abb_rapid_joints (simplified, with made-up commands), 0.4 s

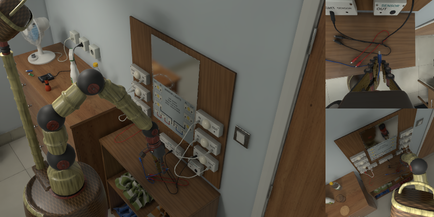R joints 17 -1 44 105 -20 22 2, 483 -171 137, 13 -17 -98, -4 -98 17, 10. Torso joints 232. Base. Camera -299 -1181 1513, 49 63 -60, 79 -62 0
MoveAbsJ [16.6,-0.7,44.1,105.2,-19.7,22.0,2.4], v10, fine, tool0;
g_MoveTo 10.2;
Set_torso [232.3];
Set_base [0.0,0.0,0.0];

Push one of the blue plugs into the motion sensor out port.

MoveAbsJ [13.4,10.9,41.7,94.2,-17.9,23.9,1.6], v300, fine, tool0;
g_MoveTo 0.4;
Set_torso [235.6];
Set_base [0.1,0.0,0.0];
